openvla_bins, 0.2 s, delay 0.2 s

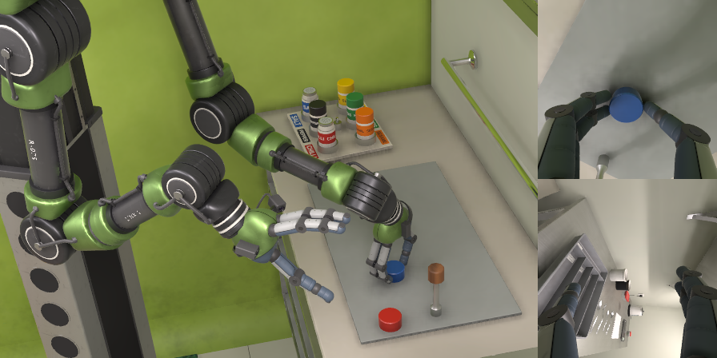R 90 117 1298, 93 30 -23, 9 -77 -63, 126, tips 0 -75 146, 12 74 147, -12 74 147. L 258 182 1835, 10 82 57, 72 -46 52, 44, tips 0 31 145, 12 -30 146, -12 -29 146. Base. Camera 1246, -10 -82 -57

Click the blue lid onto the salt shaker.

128 128 128 128 128 128 255 128 128 128 128 128 128 128 128 128 128 128 128 128 128 128 75 128 131 128 128 130 128 128 125 128 128 128 128
